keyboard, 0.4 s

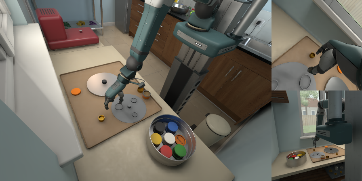R -42 527 393, 2 100 -7, -83 -2 -56, 40, tips 15 9 124, 15 84 126, 6 44 74. Base. Camera 626, 10 71 69, 99 -14 0

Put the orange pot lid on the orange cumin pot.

> a83 f8 w47 i1 e6 j1 x1
